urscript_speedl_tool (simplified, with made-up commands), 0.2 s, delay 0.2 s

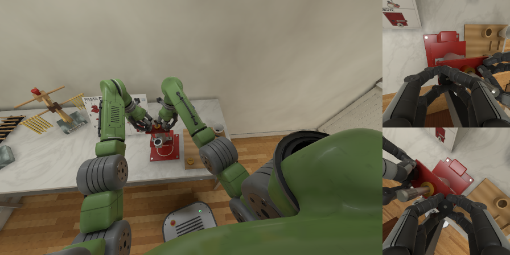R -133 556 420, -24 97 -2, 67 18 72, 3, tips 20 -11 147, 18 8 145, -18 8 145, -18 -6 145. L -236 554 409, 24 97 2, 97 -24 -1, 0, tips 22 -3 141, 18 -14 147, -18 0 142, -18 12 147. Base. Camera 830, 0 81 59, 100 0 0

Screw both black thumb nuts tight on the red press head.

right: speedl(in_tool([-0.001, -0.003, -0.011, 0.13, 0.09, -0.07]), a=5)
right: rq_move(66)
right: set_thumb([-0.001, -0.057, -0.007])
right: set_index([0.000, 0.062, -0.009])
right: set_middle([0.000, 0.064, -0.008])
right: set_ring([0.000, -0.061, -0.009])
left: speedl(in_tool([-0.003, 0.003, -0.009, -0.15, -0.01, -0.05]), a=5)
left: rq_move(157)
left: set_thumb([-0.001, 0.049, -0.001])
left: set_index([0.000, -0.020, -0.001])
left: set_middle([0.000, -0.045, 0.000])
left: set_ring([0.000, 0.019, -0.001])
set_base([0.000, 0.000, 0.00])
